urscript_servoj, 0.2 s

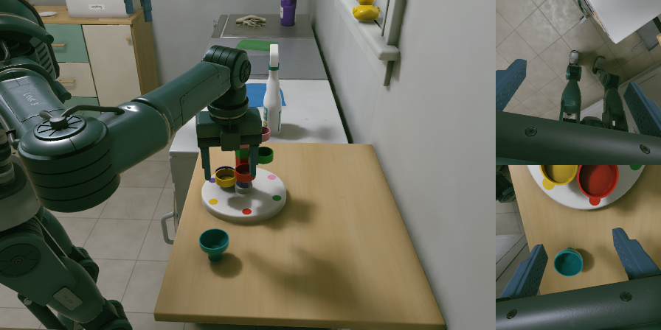R joints 92 94 -90 120 -87 88 -33, 334 -411 145, 4 6 -100, 86 -51 1, 74. L joints 123 41 -102 96 -65 97 -125, 447 185 311, 0 0 -100, 0 -100 0, 110. Torso joints 477. Base. Camera -20 -937 573, 50 67 -55, 80 -60 0
servoj([1.6113, 1.6426, -1.5754, 2.1028, -1.5192, 1.5365, -0.5711]) # right
rq_move(84) # right
servoj([2.1405, 0.7122, -1.7748, 1.6828, -1.1272, 1.6982, -2.1856]) # left
rq_move(0) # left
set_torso([0.477])
set_base([0.000, 0.000, 0.0000])

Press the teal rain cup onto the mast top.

servoj([1.6544, 1.7782, -1.7167, 2.1712, -1.6253, 1.5165, -0.6419]) # right
set_base([0.000, 0.000, -0.0001])
